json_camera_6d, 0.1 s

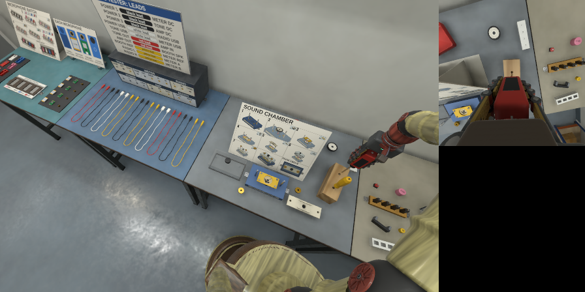R 594 65 829, 0 47 88, 82 50 -28, 41. Base. Camera 987, 0 -47 -88
{"arm": {"position": [0.594, 0.065, 0.829], "rotation": [0.575, -0.721, 0.386, 0.818, 0.504, -0.276], "gripper": 0.041}, "base": [0.000, 0.000, 0.000]}

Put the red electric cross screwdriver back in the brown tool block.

{"arm": {"position": [0.594, 0.071, 0.839], "rotation": [0.575, -0.721, 0.386, 0.818, 0.504, -0.276], "gripper": 0.032}, "base": [0.000, 0.000, 0.000]}
